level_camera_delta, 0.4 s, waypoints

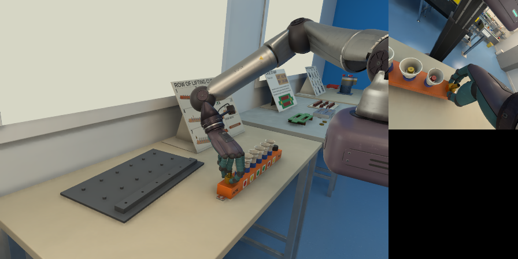R 122 362 740, 0 100 0, 67 0 -74, 19, tips 15 31 124, 24 65 125, 6 66 124, -10 40 59, -21 40 53. Base. Camera 418, 2 29 96, 100 -6 0

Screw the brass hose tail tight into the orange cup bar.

R502499500500614500486t502515495i499493498m500494498r500501498l500501498 B500499500
